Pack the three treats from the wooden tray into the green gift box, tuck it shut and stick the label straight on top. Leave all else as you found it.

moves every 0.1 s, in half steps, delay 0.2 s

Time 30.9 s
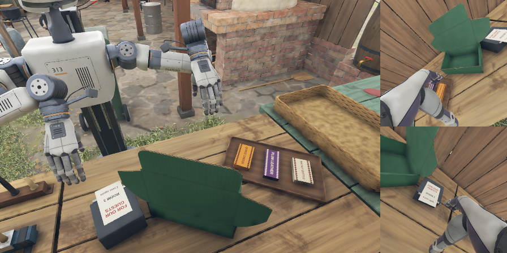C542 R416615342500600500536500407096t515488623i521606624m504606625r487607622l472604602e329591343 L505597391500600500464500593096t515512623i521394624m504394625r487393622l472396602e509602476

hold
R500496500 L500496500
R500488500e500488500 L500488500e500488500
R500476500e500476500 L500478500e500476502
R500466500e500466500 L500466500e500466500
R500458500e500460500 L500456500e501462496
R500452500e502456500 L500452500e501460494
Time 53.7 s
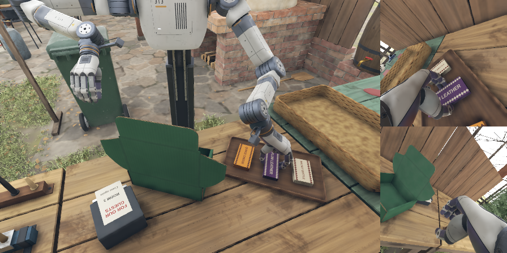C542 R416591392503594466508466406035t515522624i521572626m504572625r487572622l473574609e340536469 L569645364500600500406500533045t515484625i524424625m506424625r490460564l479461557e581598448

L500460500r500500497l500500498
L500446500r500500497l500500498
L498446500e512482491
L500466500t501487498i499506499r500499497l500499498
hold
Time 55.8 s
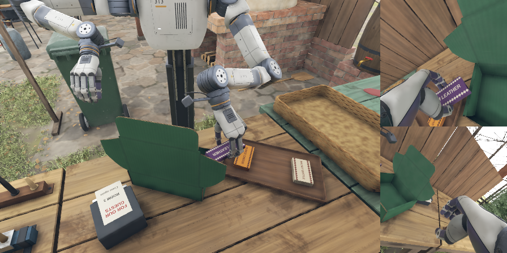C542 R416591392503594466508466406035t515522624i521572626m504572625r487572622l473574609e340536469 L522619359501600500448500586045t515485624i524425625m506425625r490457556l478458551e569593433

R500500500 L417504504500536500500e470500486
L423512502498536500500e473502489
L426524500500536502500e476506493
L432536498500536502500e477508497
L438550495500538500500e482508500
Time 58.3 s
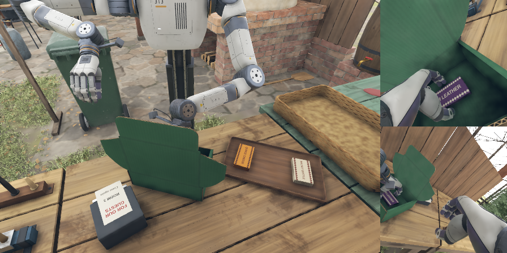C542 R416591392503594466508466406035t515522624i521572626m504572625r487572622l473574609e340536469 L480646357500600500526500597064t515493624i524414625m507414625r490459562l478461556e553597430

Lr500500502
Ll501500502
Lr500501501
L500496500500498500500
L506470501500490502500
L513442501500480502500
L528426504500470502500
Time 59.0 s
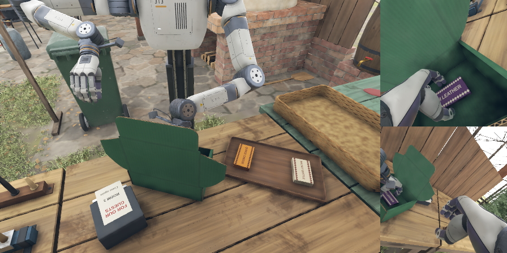C542 R416591392503594466508466406035t515522624i521572626m504572625r487572622l473574609e340536469 L480645357500600500524500597064t515493624i524414625m507414625r490460566l479461559e553597430

L541426508501464504500e520488496
L555430509499462504500
L563438509499462504500
L572446511499462506500
L581454513497462507500t500501500i500499500m500499500
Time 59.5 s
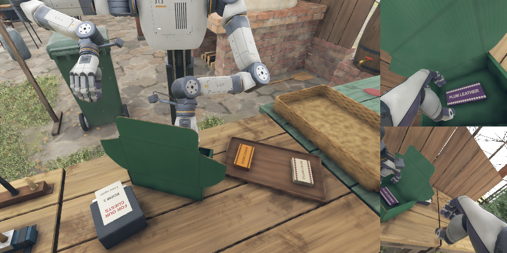C542 R416591392503594466508466406035t515522624i521572626m504572625r487572622l473574609e340536469 L490626358496600499495501600064t515493624i524414625m506414625r490460566l479461560e558595429

L589466515495462505500
L596478520495462505500t500502500i500497500m500497500e556500533
L604496525495462505500e563502544
L604514527495464505500t500503500i500497500m500497500e561506554
L591530525499464504500e546508551
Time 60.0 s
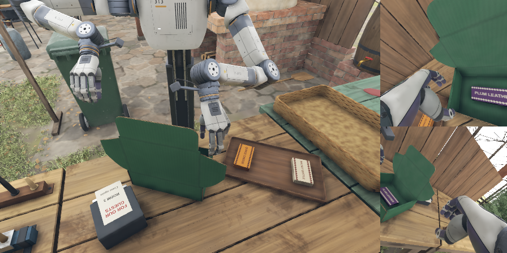C542 R416591392503594466508466406035t515522624i521572626m504572625r487572622l473574609e340536469 L513616362491599493460503592067t515494624i524412625m507412625r490460566l479461560e569595435

L579538524502464502500t500502500i500498500m500498500e529510541
L566540521506462499500e514510528
L557538518507462496500t500502500i500498500
L549532516509462494500i500499500m500499500
L540530516509462496500i500499500m500499500
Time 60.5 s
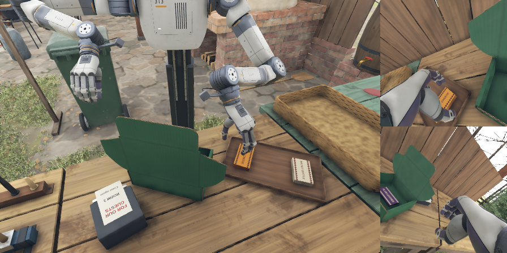C542 R416591392503594466508466406035t515522624i521572626m504572625r487572622l473574609e340536469 L535625368492599491432502573073t515497624i524409625m507409625r490460566l479461560e580597447

L535526511509462496500
L528522508511464496500
L517514504509470494500
L509508502507476494500
L504504501
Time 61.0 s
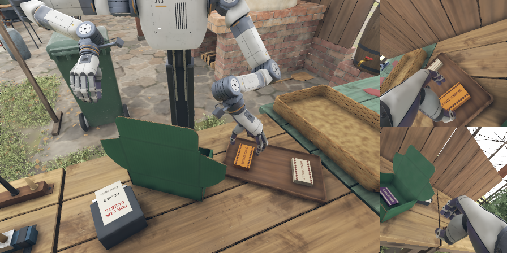C542 R416591392503594466508466406035t515522624i521572626m504572625r487572622l473574609e340536469 L545632372498600498411499546075t515498624i524408625m507408625r490460566l479461560e576600448

L500500500502496500500
L500500500
hold
L500504500
L500520500
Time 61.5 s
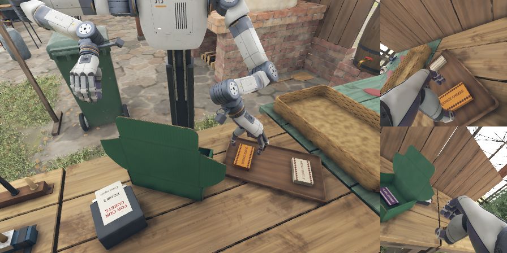C542 R416591392503594466508466406035t515522624i521572626m504572625r487572622l473574609e340536469 L546633372500600500408500538075t515498624i524408625m507408625r490460566l479461560e573601446

L500538500t500498500i500501500m500501500
L500544500t500499500
L498540500m499500500e500506508
L498532502t500495500i500503500m500503499r500500499l500500499e501504506
L500524500t500497500m500503500r499500500l500501500
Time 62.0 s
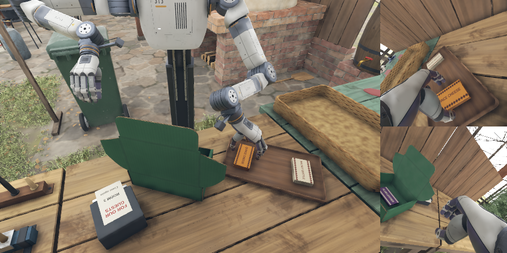C542 R416591392503594466508466406035t515522624i521572626m504572625r487572622l473574609e340536469 L546640372500600501408500538073t515497624i524409625m507409625r490460566l479461560e572603447

L500514500t500495500r500500499
L500506500t499500500r500500501l500500501
Lt500501500
Lt500495500i500505500m500505500
Lt500495500
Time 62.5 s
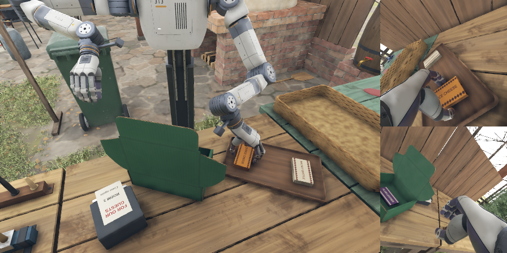C542 R416591392503594466508466406035t515522624i521572626m504572625r487572622l473574609e340536469 L546645372500600500408500538067t515493624i524411625m506412625r490460566l479461560e572604448

Lt500495500i500505500m500505500
Lt500496500i500505500m500505500
Lt500496500i500505500m500505500
Lt500496500i500505500m500505500
Lt500499500i500501500m500501500
Lt500494500i500502500m500502499r500500498l500500499
Lt500489499i499503500m500504499r500500497l501500497
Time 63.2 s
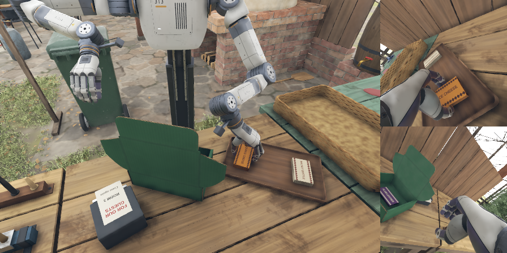C542 R416591392503594466508466406035t515522624i521572626m504572625r487572622l473574609e340536469 L546645372500600500408500538054t515488624i524420625m506420626r490460566l479461560e572604449

Lt501487499i499505500m500505499
L500496500i499506500m500506499r500500497l501499497
L500480500t501488499i500507499m500507499r500500497l501500497
L500462500r500500497
L500448498r500500497l500500498
L500444500
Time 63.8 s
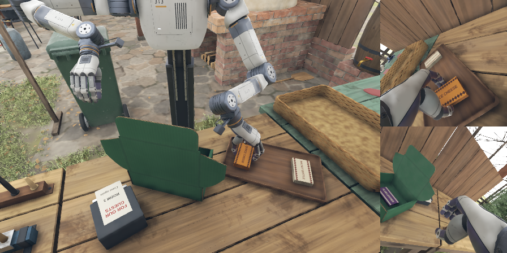C542 R416591392503594466508466406035t515522624i521572626m504572625r487572622l473574609e340536469 L546642372500600500408500538051t515487625i524420625m506420625r490460562l479461556e572603448

L500464500r500499497l500500498
hold
L500498500r500499498l500499498
hold
L500498500500502500500
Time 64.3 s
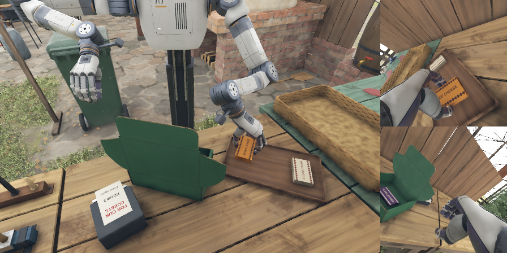C542 R416591392503594466508466406035t515522624i521572626m504572625r487572622l473574609e340536469 L546633372500600500408500538051t515487625i524420625m507420625r490459558l479460553e573601446

L500496498500512500500r499499499l500499499
L495490497500524500500
L489482496500532500500e527484502
L480474494500538500500r500498499e526480496
L471468490500540500500
L461464488500540500500
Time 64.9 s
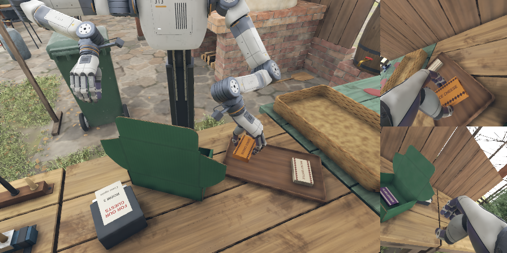C542 R416591392503594466508466406035t515522624i521572626m504572625r487572622l473574609e340536469 L545632372500600501415500552051t515487625i524420625m507420625r490458556l478459551e577600446

L450460484500538500500
L441460484500538500500
L435464483500538502500
L431468482500540502500
L426472481498540500500e479486468
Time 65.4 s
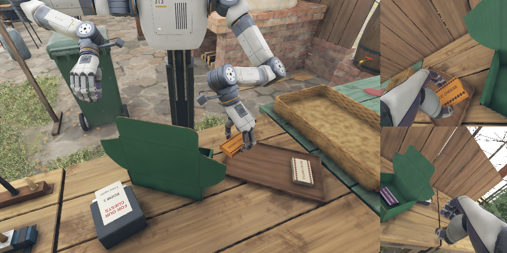C542 R416591392503594466508466406035t515522624i521572626m504572625r487572622l473574609e340536469 L533622368501600500439500579051t515487625i524420625m507420625r490457556l478459551e578596442

L420478481498540500500e474486467
L416490481500538500500
L412500480500538500500
L410516481500538502500
L412528480500538502500
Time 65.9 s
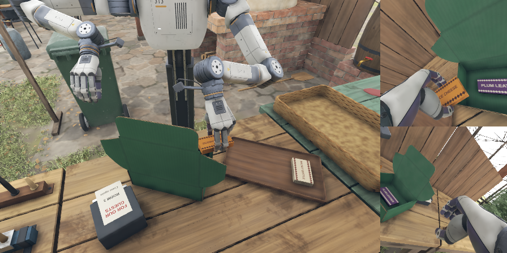C542 R416591392503594466508466406035t515522624i521572626m504572625r487572622l473574609e340536469 L513616363501600500471500596051t515487625i524420625m507420625r490457556l478459551e571593434

L412544482500540500500
L417556483498538500500
L426566487498534502500e468508493
L443566490500530502500
L461554492500524500500
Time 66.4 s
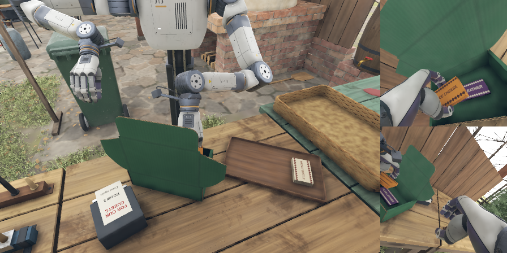C542 R416591392503594466508466406035t515522624i521572626m504572625r487572622l473574609e340536469 L489625358501600500507500600051t515487625i524420625m507420625r490457556l478459551e559594429

L477540497498516500500
L490528500498508502500
L498520500
L500516500
L502516500500500500500t501491499i499504500m500504499
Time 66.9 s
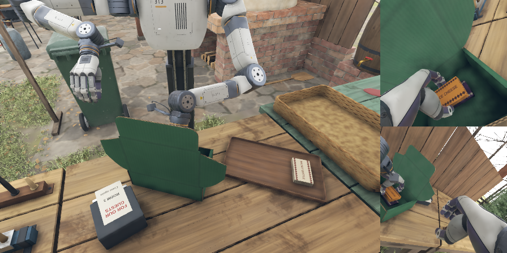C542 R416591392503594466508466406035t515522624i521572626m504572625r487572622l473574609e340536469 L480638357500600500525500597051t515487625i524420625m507420625r490457556l478459551e554596429

Lt500497500i500501500m500502500
L500502502t500501500i500499500m500499500
Lt500503500i500497500m500497500
Lt500505500i500495500m500495500
Lt500509500i500491500m500491500r500502503l500500503
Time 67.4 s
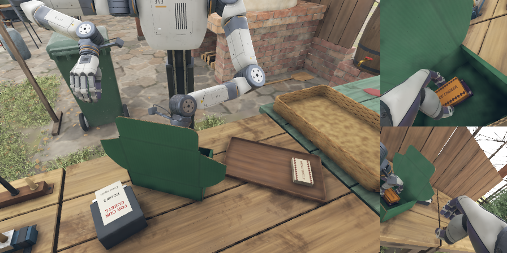C542 R416591392503594466508466406035t515522624i521572626m504572625r487572622l473574609e340536469 L480641357500600500526500597053t515488625i524419625m507420626r490457556l478459551e554597429

Lt500506500i500494500m500493500r500501503l500501503
Lr500502506l501502506
Lr500501504
Ll500500503
Lr500500502l500500502
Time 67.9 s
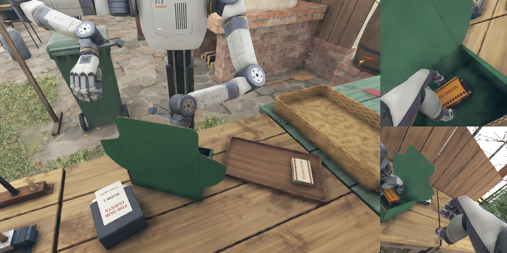C542 R416591392503594466508466406035t515522624i521572626m504572625r487572622l473574609e340536469 L480641357500600500526500597070t515496625i524411625m507410626r490458559l478460555e554597429

Lr500500502
Lr500500502
L502496500500498500500r500500502l501500501
L514478497496490501500
L528458496491480504500
L552444495489472504500r500501501
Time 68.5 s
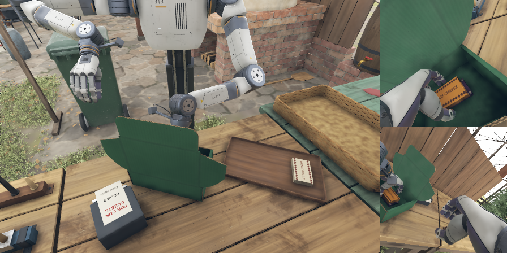C542 R416591392503594466508466406035t515522624i521572626m504572625r487572622l473574609e340536469 L480641357500600500524500597070t515496625i524411625m507410626r490459565l479461559e554597429

L572438495491466504500
L587440495493464504500e547488510
L593448496497464503500i500499500
L597456495498462500500
L600468497500462498500t500501500
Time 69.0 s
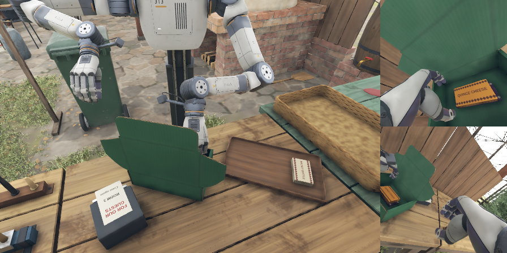C542 R416591392503594466508466406035t515522624i521572626m504572625r487572622l473574609e340536469 L498625355497600491496509599070t515496625i524411625m507410626r490460566l479461559e563596432

L600476499502462498500
L602484500503462495500i500499500m500499500e537486512
L603494502503462495500
L603502502503462495500t500501500i500499500m500498500
L605510504505462497500
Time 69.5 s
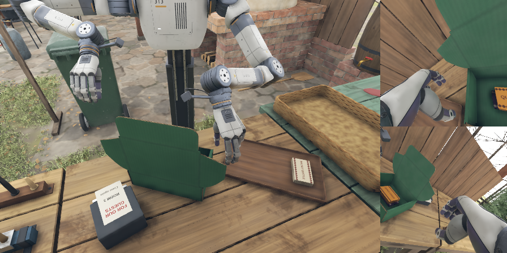C542 R416591392503594466508466406035t515522624i521572626m504572625r487572622l473574609e340536469 L525618355502600491461509592072t515497625i524410625m507410626r490460566l479461559e573593436

L605514504505464497500t500501500i500499500
L607520503503462497500e530490518
L603524502503464497500t500501500i500499500
L605526502504464499500
L604526500502462500500t500501500i500499500m500499500
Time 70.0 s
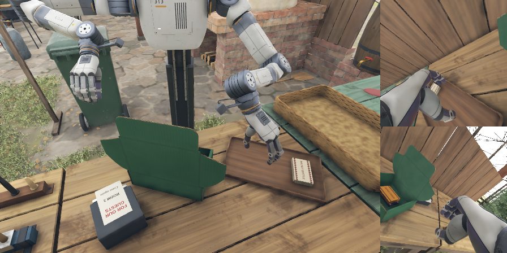C542 R416591392503594466508466406035t515522624i521572626m504572625r487572622l473574609e340536469 L553622356507600496432507573074t515498625i524409625m507408626r490460566l479461559e582591441

L602528500500462502500
L600530501501464504500t500501500i500499500m500499500
L596528498499464506500e513492503
L585524498499466506500
L563518497499472506500
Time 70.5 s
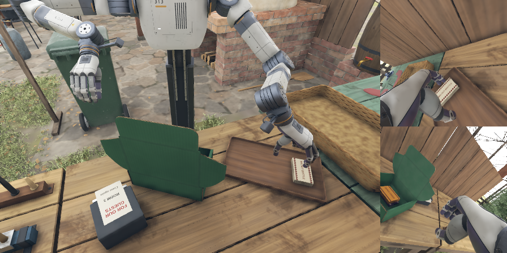C542 R416591392503594466508466406035t515522624i521572626m504572625r487572622l473574609e340536469 L581629356505600500412504546076t515499625i524408626m507407626r490460566l479461559e586591445

L540514497499480504500
L520508500498488502500
L506502501
hold
hold
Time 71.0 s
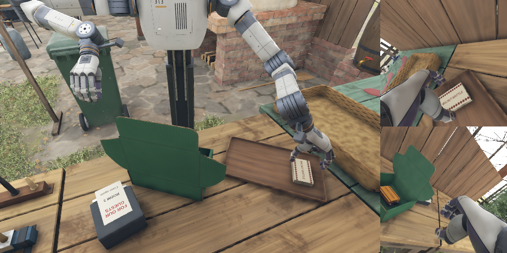C542 R416591392503594466508466406035t515522624i521572626m504572625r487572622l473574609e340536469 L593633355500600500404500528077t515499625i524407626m507407626r490460566l479461559e587590444

L495518497500510500500
L495534495500520500500
L497542497500518500500t500495500i499502500m500502500r500500499
L500540498500510500500t500496500i500503500m500503500r500499500
L498538500t500497500i500502500m500502500
L498530500i500502500m500502500r500500501
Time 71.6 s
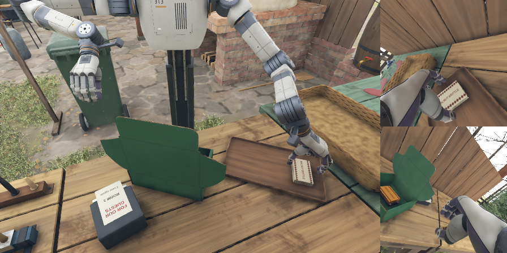C542 R416591392503594466508466406035t515522624i521572626m504572625r487572622l473574609e340536469 L592639355500600500407500537076t515498625i524408626m507408626r490460566l479461559e587591446

L500516500t500497500m500502500r500501500
L500506500t500501500i500499500m499500500
Lt500501500i500500499m499500500
Lt500496500i500504500m500505500
Lt500496500i500505500r500499500
Li500506501m500505500
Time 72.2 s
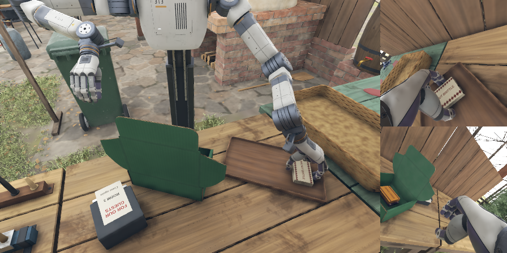C542 R416591392503594466508466406035t515522624i521572626m504572625r487572622l473574609e340536469 L592645355500600500408500539070t515495625i524410625m506410626r490460566l479461559e586593447

Lt500497500i500505500m500505500
Lt500497500i500505500m500505500
Lt500497500i500499500m500505500
Lt500496500m500505500
Lt500499500i500501500m500501500
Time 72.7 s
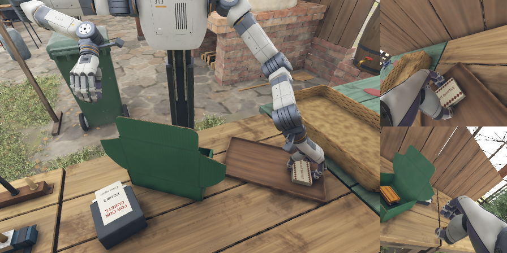C542 R416591392503594466508466406035t515522624i521572626m504572625r487572622l473574609e340536469 L592645355500600500408500539057t515490625i524418625m506419626r490460566l479461559e586593447

Lt500495500i500505500m500503499r500500499l500500499
Lt500490499i500507499m500505498r500500497l500500497
L500496500t500489499i499506499
L500482500t500488499i499506500m500506499r500500497
L500462500t500488499m500507499r500500497l501499498
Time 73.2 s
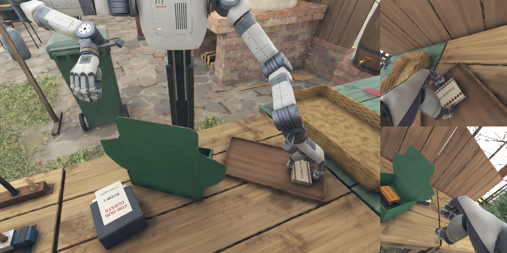C542 R416591392503594466508466406035t515522624i521572626m504572625r487572622l473574609e340536469 L592645355500600500408500539054t515489625i524419625m506421625r490460564l479460557e586593447

L500446500i500506500l501499498
L500444500r500500497l501499498
L500464500r500500497l500500498e511484496
L500488500
Lt501488499r500499497l500500498
